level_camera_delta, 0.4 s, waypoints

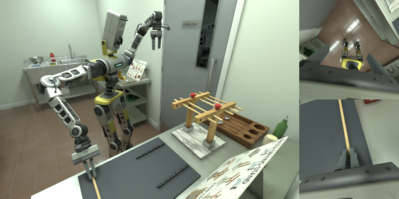R -258 576 407, 36 76 -54, -83 0 -55, 9. L 53 101 1135, 0 100 0, -40 0 -92, 110. Base. Camera 602, 0 44 90, 100 0 0

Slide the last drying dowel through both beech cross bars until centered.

R505470505500499500491 L500500499 B500500500
